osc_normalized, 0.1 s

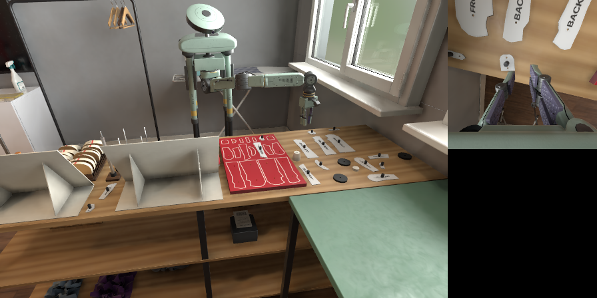R 657 529 80, 3 4 -100, 27 -96 -3, 28. Base. Camera 1950 -54 666, -87 6 -49, 9 99 -4

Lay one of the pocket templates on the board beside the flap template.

[-0.006, 0.066, -0.053, 0.006, -0.002, 0.015, 0.53, 0.000, 0.000, 0.000]
